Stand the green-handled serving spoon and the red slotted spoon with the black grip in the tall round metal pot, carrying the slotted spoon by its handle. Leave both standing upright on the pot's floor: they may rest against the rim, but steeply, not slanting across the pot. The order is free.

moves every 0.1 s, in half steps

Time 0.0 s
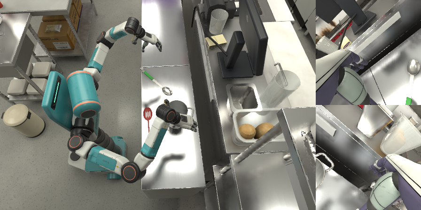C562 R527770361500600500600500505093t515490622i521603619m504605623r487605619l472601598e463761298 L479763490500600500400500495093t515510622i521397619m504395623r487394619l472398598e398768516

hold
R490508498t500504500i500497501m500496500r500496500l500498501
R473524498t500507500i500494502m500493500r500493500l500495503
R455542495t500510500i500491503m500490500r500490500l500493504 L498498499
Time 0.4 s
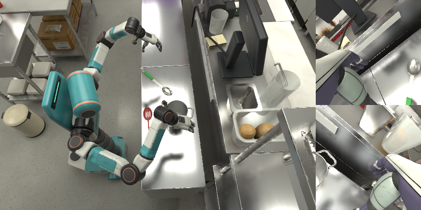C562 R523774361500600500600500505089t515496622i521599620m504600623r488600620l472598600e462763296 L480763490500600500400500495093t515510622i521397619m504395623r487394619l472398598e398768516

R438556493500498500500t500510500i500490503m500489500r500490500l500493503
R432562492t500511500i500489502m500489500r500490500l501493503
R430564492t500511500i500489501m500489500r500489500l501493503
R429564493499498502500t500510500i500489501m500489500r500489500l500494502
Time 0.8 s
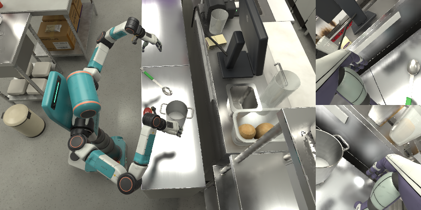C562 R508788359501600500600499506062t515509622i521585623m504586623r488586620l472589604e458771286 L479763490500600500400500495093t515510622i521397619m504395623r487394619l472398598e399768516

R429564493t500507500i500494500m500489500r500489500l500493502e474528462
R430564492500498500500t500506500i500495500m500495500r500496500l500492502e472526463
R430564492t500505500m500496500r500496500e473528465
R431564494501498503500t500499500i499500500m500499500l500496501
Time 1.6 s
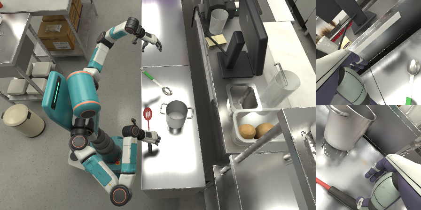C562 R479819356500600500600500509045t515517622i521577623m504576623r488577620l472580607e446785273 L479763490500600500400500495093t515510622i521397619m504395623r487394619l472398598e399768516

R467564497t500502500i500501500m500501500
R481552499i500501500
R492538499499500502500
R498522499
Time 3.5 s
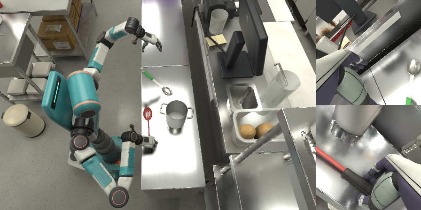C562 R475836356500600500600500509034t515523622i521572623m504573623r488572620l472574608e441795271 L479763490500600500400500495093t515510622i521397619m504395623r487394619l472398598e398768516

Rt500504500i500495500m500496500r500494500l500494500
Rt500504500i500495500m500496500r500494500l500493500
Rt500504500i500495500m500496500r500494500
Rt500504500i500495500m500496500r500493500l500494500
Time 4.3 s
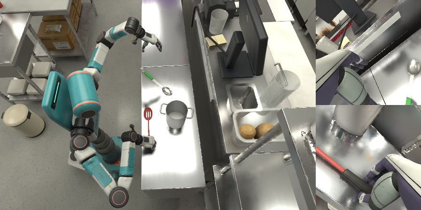C562 R475836356500600500600500509022t515526622i521563623m504563623r488564619l472561608e441795271 L479763490500600500400500495093t515510622i521397619m504395623r487394619l472398598e398768516

Rt500507499i500501500m500499500l500501500
Rt501517495i500494499m500497499r500499500l500501500
Rt503526490i499488497m500494497r500498500
Rt503526489i499486496m500491496r500497499
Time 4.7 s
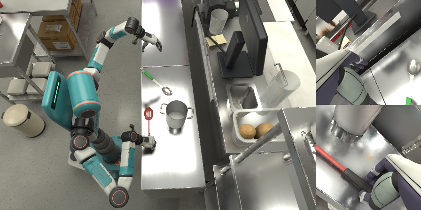C562 R475836356500600500600500510019t515530622i521564623m504564623r487564619l473561608e441795271 L479763490500600500400500495093t515510622i521397619m504395623r487394619l472398598e398768516

Rt503526489i499485495m501488495r500496499
Rt502525490i500483495r501496499l500498500
hold
Ri500484496l500499500
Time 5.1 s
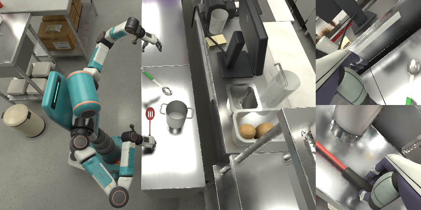C562 R475837356500600500600500509018t516530622i521564623m505563623r488563619l472560608e441795271 L479763490500600500400500495093t515510622i521397619m504395623r487394619l472398598e398768516

R500496500
R499478504492498499500
R501456509484496498500
R505432519473496498500
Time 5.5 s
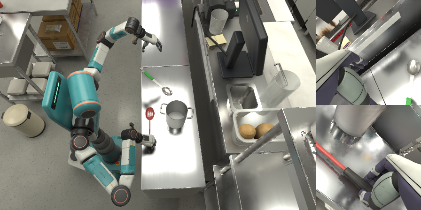C562 R476832356501600494599500511018t516530622i522564623m505563623r488563619l472559608e445793274 L480763489500600500400500495093t515510622i521397619m504395623r487394619l472398598e399768516

R506414528467494497500e580434579
R503402536465492497500e577392582
R506398535465494497500e559366584 L498498499
R509400532465496497500e538356582 L503500497
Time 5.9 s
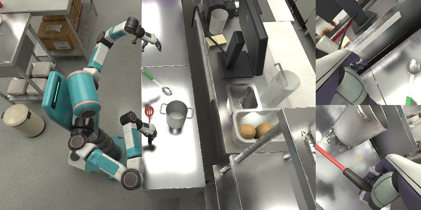C562 R477814362503596471599501515018t516530622i522563623m505563623r488562619l472559608e461771292 L479763490500600500400500495093t515510622i521397619m504395623r487394619l472398598e398768516

R508402533465494497500e515352581
R511402537465494497500e495352578 L501500498
R511402537465494495500e477360579
R510402534466492493500e459366576 L500498500
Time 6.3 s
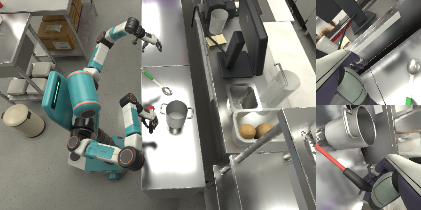C562 R480790369508582443598503519018t516530622i522563623m505563623r488562619l472559608e461739310 L479763490500600500400500495093t515510622i521397619m504395623r487394619l472398598e398768516

R508402533466492493500t500525490r500497499e444374575
R506402535466494493500e431384576
R506404535468492494500e422396577
R504402534466492493500e427420570 L494496500
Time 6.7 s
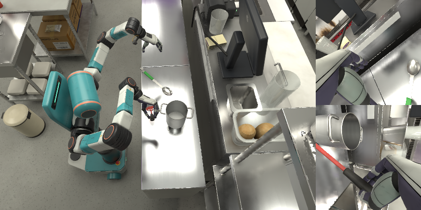C562 R482768376515564424597505523018t516530622i522563623m505563623r488562619l472559608e446713327 L480763489500600500400500495093t515510622i521397619m504395623r487394619l472398598e399768516

R506402533467492491500e447450563 L497498501
R514406536467492491500e461470555
R517406533467492491500e467478551
R526410526467492491500e472484543
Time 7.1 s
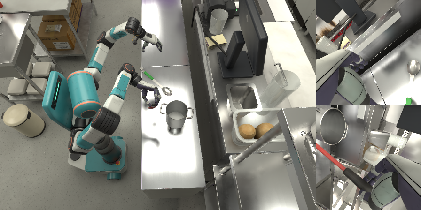C562 R486746383523541412596506527018t516530622i522563623m505563623r488562619l472560608e436705340 L480763490500600500400500495093t515510622i521397619m504395623r487394619l472398598e399768516

R540416518467492491500e481490538
R565432511469492492500e504506527
R584450505471492493500e537530515 L505500498
R595472504478494496500e561550509 L503500499
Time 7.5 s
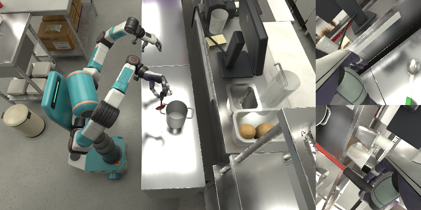C562 R499729386530518406595507531018t516530622i522563623m505563623r488562619l472560608e438707347 L479763490500600500400500495093t515510622i521397619m504395623r487394619l472398598e398768516

R597488504486496497500e567560510
R589496503e558560510
R577502503498498499500e548556510
R559502502t499525490m500488495e537546510
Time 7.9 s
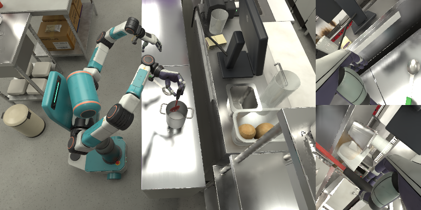C562 R517727387531512406595508532018t516530622i522563623m505563623r488562619l472560608e450720350 L479763490500600500400500495093t515510622i521397619m504395623r487394619l472398598e398768516

R542500502e525534508
R522500500498498499500e513518505 L498498499
Re504506500
hold
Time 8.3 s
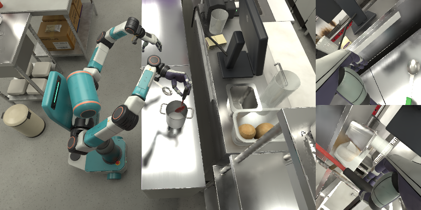C562 R525728387531511406594508532018t516530622i522563623m504563623r488562619l472560608e454724351 L479763490500600500400500495093t515510622i521397619m504395623r487394619l472398598e398768516

hold
hold
R498520499502498501500e513514490 L500500500
R498542499e523528485
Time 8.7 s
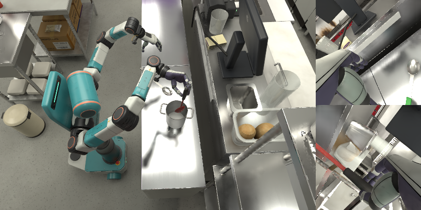C562 R525729387532512406594508533018t516530622i522563623m504563623r488562619l472560608e455726350 L479763490500600500400500495093t515510622i521397619m504395623r487394619l472398598e398768516

R498562499502496501500e521526480
R497576497504494501500e518520477
R497582490504496501500
R502582484502496501500
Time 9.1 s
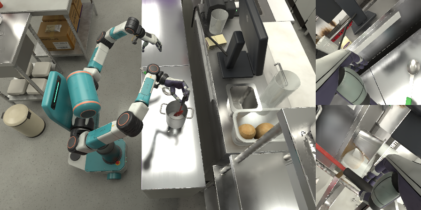C562 R525743387535513407593508536018t516530622i522563623m504563623r488562619l472560608e460731345 L479763490500600500400500495093t515510622i521397619m504395623r487394619l472398598e398768516

R506584485
R504582489
R502572494
R501560496e512526498
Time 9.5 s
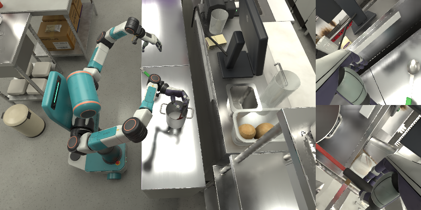C562 R526762384536514408592508538018t516530622i522563623m504563623r488562619l472560608e464740342 L479763490500600500400500495093t515510622i521397619m504395623r487394619l472398598e398768516

R500546496t499524491e508518501
R499532497502500501500e506514500
R498520499
R498512499
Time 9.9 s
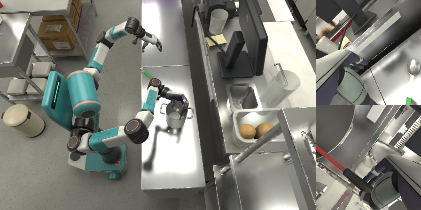C562 R526772383536514408592508538018t515529622i522563623m504563623r488562619l472560608e466743341 L479763490500600500400500495093t515510622i521397619m504395623r487394619l472398598e398768516

hold
hold
hold
hold
hold
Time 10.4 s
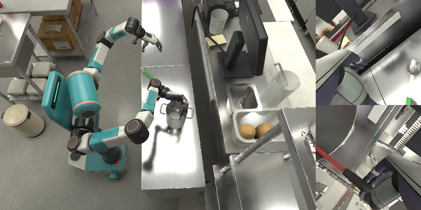C562 R526773383536514408592508538018t515529622i522562623m504563623r488562619l472560608e466744341 L479763490500600500400500495093t515510622i521397619m504395623r487394619l472398598e398768516

R497498501
hold
hold
R498498499
hold
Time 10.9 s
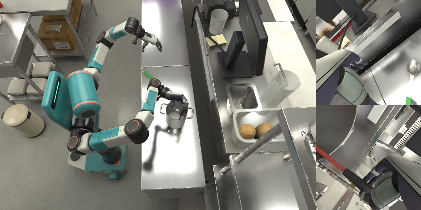C562 R526772383536515408592508538018t515529622i522562623m504562623r488562619l472560608e466744342 L479763490500600500400500495093t515510622i521397619m504395623r487394619l472398598e398768516

R498496499
R500492500499504497500
R502492501500506496500
R502498501
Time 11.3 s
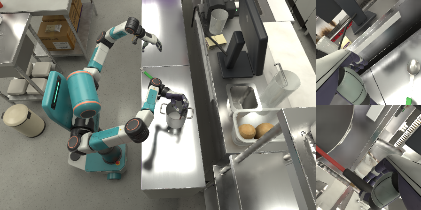C562 R526771383534514407593507535018t515529622i522562623m504562623r488562619l472560608e466743343 L479763490500600500400500495093t515510622i521397619m504395623r487394619l472398598e398768516

R500506500501502498500
hold
hold
hold
Rt500513496i499493498m500494497r500499500
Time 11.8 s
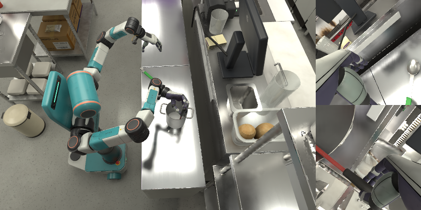C562 R526772383534514407594506535018t515529622i522562623m504562623r488562619l472560608e466744343 L479763490500600500400500495093t515510622i521397619m504395623r487394619l472398598e398768516

Rt499500500i500499500m500501500r500501500
Rt500499500i500501500l500501500
Rr500501500
Rt500500499i500501500m500501500r500501500l500502500
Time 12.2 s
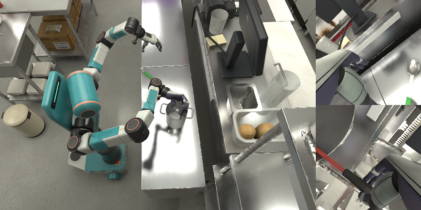C562 R526772383534514407594506535022t515527623i521564623m504564623r488563619l472560608e466744343 L479763490500600500400500495093t515510622i521397619m504395623r487394619l472398598e398768516

Ri500501500r500502500l500502500
Rt500496500i500505500m500505500r500505500l500506500
Rt500493500i500509500m500508500r500508500l499512500
Rt500492500i500511500m500510500r500511500l499514500
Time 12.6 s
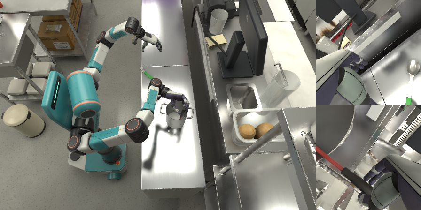C562 R526772383534514407594506535030t515524622i521569623m504569623r488569619l472567608e466744343 L479763490500600500400500495093t515510622i521397619m504395623r487394619l472398598e398768516

Rt500494500m500508500r500509500l500512499
hold
hold
hold
hold
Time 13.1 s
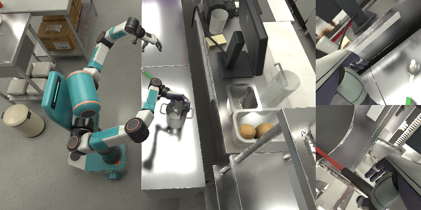C562 R526772383534514407594506535044t515518622i522577623m504577623r488577619l472579607e466744343 L479763490500600500400500495093t515510622i521397619m504395623r487394619l472398598e398768516

R497500507
R493500519
R487498533
R481498546e502526538
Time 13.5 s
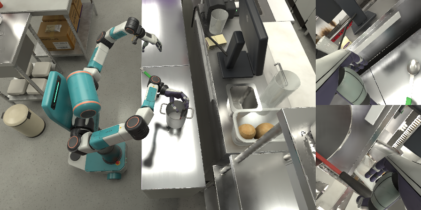C562 R525772388534514407594506535044t515518622i522577623m504577623r488577619l472579607e466745347 L479763490500600500400500495093t515510622i521397619m504395623r487394619l472398598e398768516

R469498546
R452498535e486480531
R440492500e474436507
R439490454500502500500e472422474
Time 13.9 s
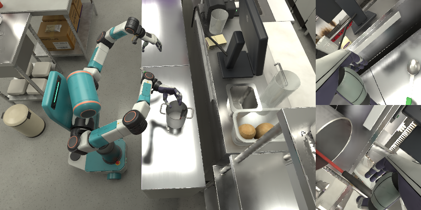C562 R513771393534513407594506535044t515518622i522577623m504577623r488577619l472579607e463741352 L479763490500600500400500495093t515510622i521397619m504395623r487394619l472398598e399768516

R446492425500506500500e470422456
R449494417500512500500e464426460
R446492420502516501500e462432465
R445492422502516501500e462440466
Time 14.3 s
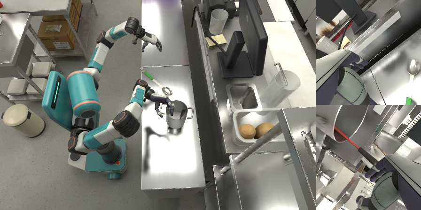C562 R501770375526513404596505527044t515518622i522577623m504577623r488577619l472579607e456725344 L479763490500600500400500495093t515510622i521397619m504395623r487394619l472398598e399768516

R448492421502516501500e463448464
R448492419499516502500e464454462
R446492420499516502500e462456461
R445492422502516501500e462460459
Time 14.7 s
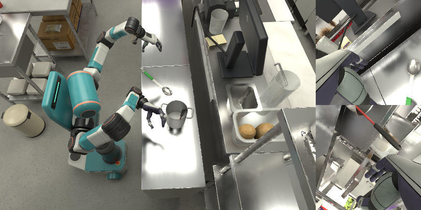C562 R489768357515513402598506516044t515518622i522577623m504577623r488577619l472579607e447714335 L479763490500600500400500495093t515510622i521397619m504395623r487394619l472398598e399768516

R448492421502516501500e463466457
R448492421500516500500e461468457
R450492426500514500500e463474457
R457494435500512500500e463476464
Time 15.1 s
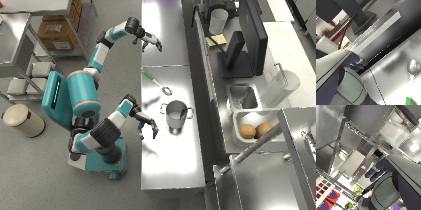C562 R479767343506513401600506507044t515518622i522577623m504577623r488577619l472579607e439707326 L479763490500600500400500495093t515510622i521397619m504395623r487394619l472398598e398768516

R464496449500510500500e460474482
R472496461500510500500e465476490
R480496475
hold
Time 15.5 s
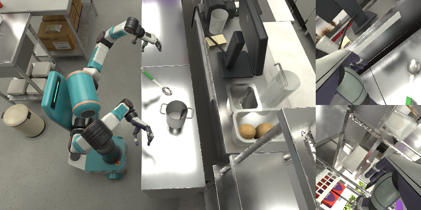C562 R472766334500513401600506501044t515518622i522577623m504577623r488577619l472579607e432702322 L479763490500600500400500495093t515510622i521397619m504395623r487394619l472398598e398768516

R500500496
hold
hold
Lm500501500
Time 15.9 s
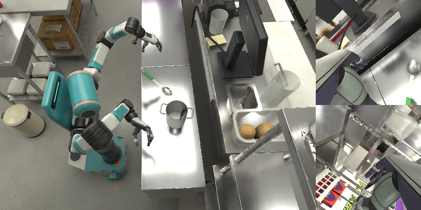C562 R472766333500513401600506501044t515518622i522577623m504577623r488577619l472579607e432702322 L479763490500600500400500495093t515510622i521397619m504395623r487394619l472398598e399768516

Li498500500m500512501r500507502l500501501
Li496500500m500542493r500531502l501516506
R499498502 Li495500500m501555481r502561484l505545503
Lm502550469r503563461l508560484
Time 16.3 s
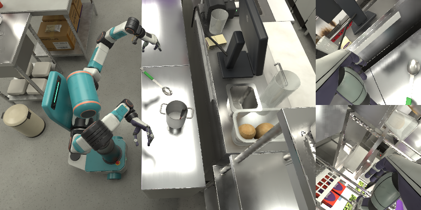C562 R472766333500513401600506501044t515518622i522577623m504577623r488577619l472579607e432702322 L479763490500600500400500495075t515510622i517397619m505444612r491442615l475430605e399768516

Lr500541458l508548470
Lr500513475l505524473
Lm501505492r501502494l503508483
Lm500503494r501501498
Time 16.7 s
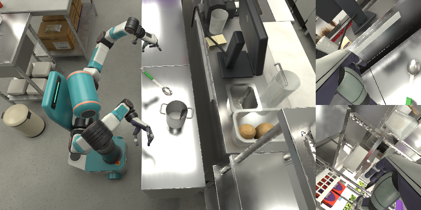C562 R472766334500513401600506501044t515518622i522577623m504577623r488577619l472579607e432702322 L479763490500600500400500495065t515510622i516397619m506463591r490468582l480467574e398768516

L497508501500498500500t500496500i500503501m500502495r501501497l503502495
L495522502500492500500t500493500i499506502
L490540503500488500500t500490500i499509502l501500499
L484554502500482500500t500490500i499510503r500500499
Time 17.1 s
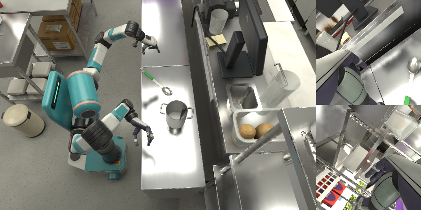C562 R472766333500513401600506501044t515518622i522577623m504577623r488577619l472579607e431702322 L478770490500600500401500488052t515501622i515404621m506464587r491469579l482468571e395769517

L485564505500480500500t500490496i500509498
R503500499 L490566504500480500500t500489489i500509493
R502500501 L487566506500480500500t500490487i500509488
L485564505500480500500t501491489i501509486
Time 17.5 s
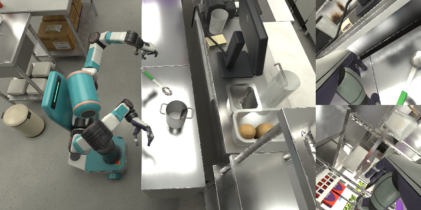C562 R472766334500513401600506501044t515518622i522577623m504577623r488577619l472579607e431702322 L475785491500600500404500472032t515488611i515417613m506464587r491469579l482468571e385771518

L485566505500480500500t501493493i502510490
R499500497 L488566504500480500500t501495497i501504495
R499500497 L486566503500480500500t501495498i501503499
L485564505500480500500t500498499i500503499
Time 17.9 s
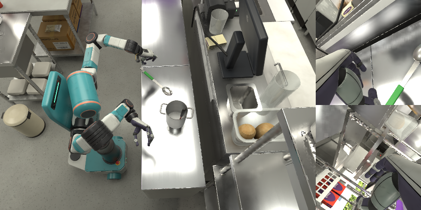C562 R472766333500513401600506501044t515518622i522577623m504577623r488577619l472579607e432702322 L473798492500600500409500459023t517481606i517423605m506464587r491469579l482468571e378771518

L487564506501478498500t500492498i501509497m500501497r500501497l501500498
L487566506500478500500t500498499i500502500m500499500r500500499l501500500
L488566504500480500500t501494499i501505499m500500499r500500498l501500499
L488566504500480500500t500502500i499497501m500499502r500499501l500500501
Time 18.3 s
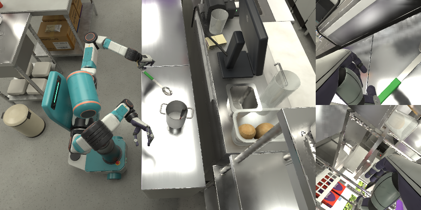C562 R472766333500513401600506501044t515518622i522577623m504577623r488577619l472579607e432702322 L470814493500600500417500444014t517475605i517429604m506464586r491469577l482468569e375771518

L488566504500480500500
L490566503500480500500
L493562501500482500500
L495554502500486500500
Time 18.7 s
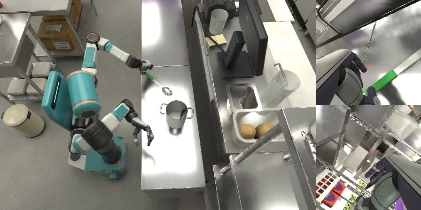C562 R472766333500513401600506501044t515518622i522577623m504577623r488577619l472579607e432702322 L468829494500600500427500432018t517478605i517426605m506464587r491468578l481468570e376772518

L496540500500490500500
L498528499
L500516500
hold
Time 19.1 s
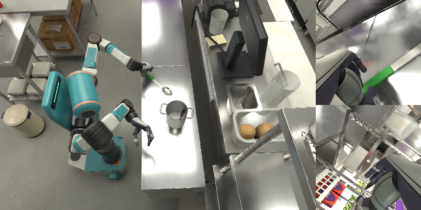C562 R472766333500513401600506501044t515518622i522577623m504577623r488577619l472579607e432702322 L467835494500600500429500430018t517478605i517426605m506464587r491468578l481468570e378773518

L498500499
hold
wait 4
L499498502
hold
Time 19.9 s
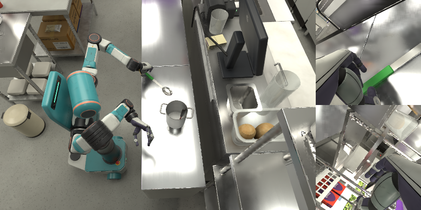C562 R472766333500513401600506501044t515518622i522577623m504577623r488577619l472579607e432702322 L467835494500600500429500430018t517478605i517426605m506464587r491468578l481468570e378773518

hold
L498498499
L501500498t500499499i500501500
L503512499t500499500r500500499
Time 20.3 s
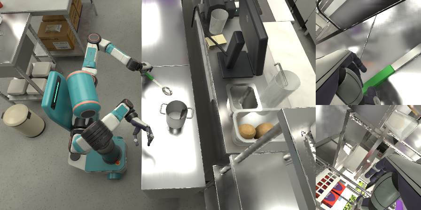C562 R472766333500513401600506501044t515518622i522577623m504577623r488577619l472579607e432702322 L467834494500600500429500430018t517478605i517426605m506464587r491468578l481468570e378773518

L502524501t500496499i500504499m500501498r500501498l501500499
L502526501t500498500i500502501m500500499r500500499l501500501
L502524501t500498499i500502499l501500500
L500518500t500501500i500500501m500499501l500499501
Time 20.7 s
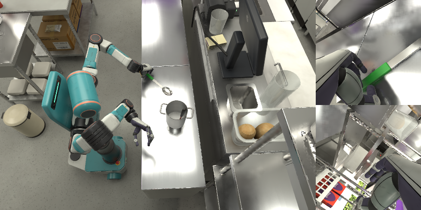C562 R472766333500513401600506501044t515518622i522577623m504577623r488577619l472579607e432702322 L468840495500600500429500430014t517475604i517428605m506464586r491468578l482468570e379774518

L497510501t500501500
L497504501
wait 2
Lt501499500i500502500
Lt501495500i501505500
